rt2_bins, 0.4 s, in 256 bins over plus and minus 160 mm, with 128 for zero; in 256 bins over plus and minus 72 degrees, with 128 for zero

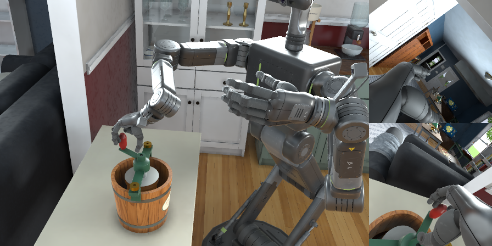R 578 -130 302, 8 -11 -99, 52 -84 14, 61, tips 15 9 124, 24 85 125, 7 85 125, -10 41 66, -22 39 60. L 504 302 679, 25 -96 16, -96 -27 -11, 96, tips 15 12 123, 21 -106 124, 4 -106 125, -13 -107 122, -28 -104 102. Base. Camera 990 786 964, -49 -71 -50, -83 55 4

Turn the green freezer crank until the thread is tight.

0 67 122 128 128 128 128 93 128 128 128 128 128 128 128 128 128 128 128 128 128 128 128 128 128 128 128 128 128 0 128 128 128 128 128 128 128 128 128 128 128 128 128 128 128 128 128 128
